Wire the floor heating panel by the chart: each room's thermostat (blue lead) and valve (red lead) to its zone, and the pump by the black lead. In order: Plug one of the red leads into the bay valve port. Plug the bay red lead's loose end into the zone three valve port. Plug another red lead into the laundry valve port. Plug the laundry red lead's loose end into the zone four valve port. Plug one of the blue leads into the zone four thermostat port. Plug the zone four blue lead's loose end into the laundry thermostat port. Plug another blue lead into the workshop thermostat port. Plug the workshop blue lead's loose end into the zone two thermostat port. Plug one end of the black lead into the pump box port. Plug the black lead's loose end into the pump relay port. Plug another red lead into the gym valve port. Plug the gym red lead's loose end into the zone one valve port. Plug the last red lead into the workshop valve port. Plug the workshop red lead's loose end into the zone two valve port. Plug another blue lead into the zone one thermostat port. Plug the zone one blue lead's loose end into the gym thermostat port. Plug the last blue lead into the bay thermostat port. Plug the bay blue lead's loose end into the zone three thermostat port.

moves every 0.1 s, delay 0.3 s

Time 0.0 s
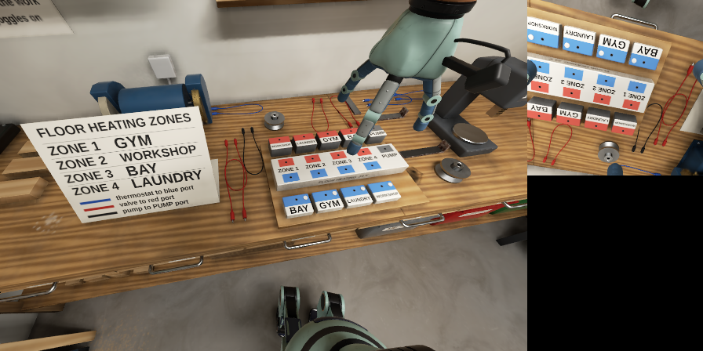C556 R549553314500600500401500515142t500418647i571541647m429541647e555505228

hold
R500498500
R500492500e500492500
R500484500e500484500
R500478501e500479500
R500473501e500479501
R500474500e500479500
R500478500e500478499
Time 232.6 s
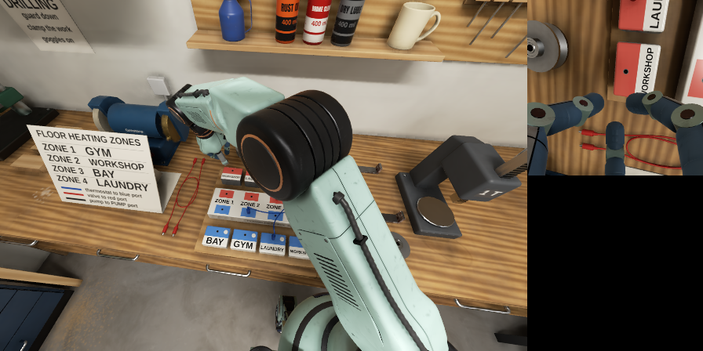C556 R461630362515596523449528419024t500480646i517510647m483510647e509540286

R459529518512481498500
R471526514509486499500
R481522509506490500500
R491517506
R498511503502498501500
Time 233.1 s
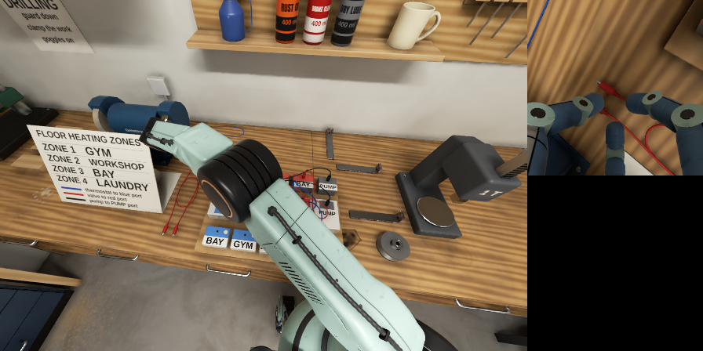C556 R435643373509587549486549414024t500480646i517510647m483510647e492561288

R501506501
hold
hold
hold
R501507505
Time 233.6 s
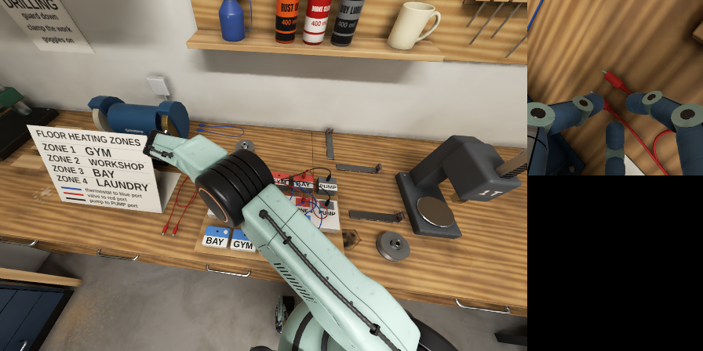C556 R431650376505585553492553416024t500480646i517510647m483510647e489568289

R502515511
R502523515499501500500
R502526516
R501525510
R500519505
R500512501
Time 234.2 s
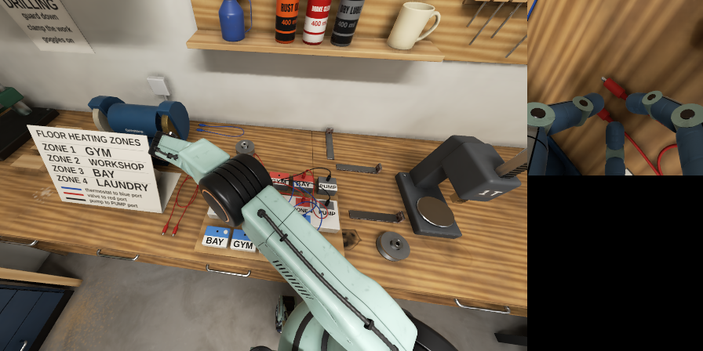C556 R431655379505585552491553416024t500480646i517510647m483510647e489574291

R501506500
R501505500
Rm500502501
Ri501503501m499503501
Rm499504501
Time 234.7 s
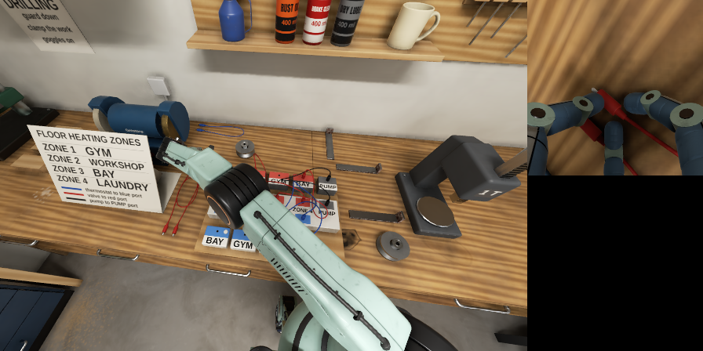C555 R431663382505585552491553416022t500480646i516508646m483508646e488582293

Ri491497500m509497500
Ri485493492m515493493
Ri486494493m513494494
Ri491495494m509496495
R500500500t500501500i493498497m507499497
Ri493499498
Rm507500498
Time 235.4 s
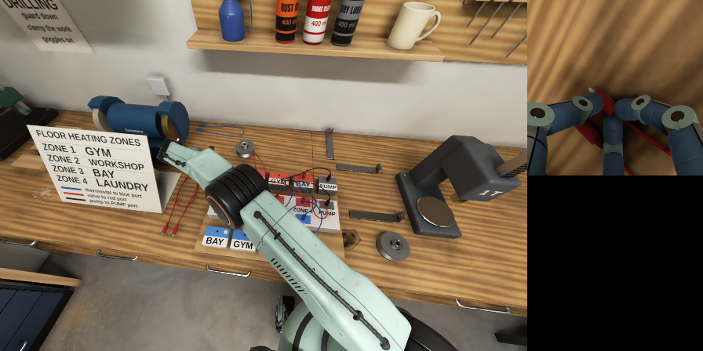C556 R432664382505585552491553415010t500479647i508503643m491503643e488583293

hold
hold
hold
R500495500
R500488500
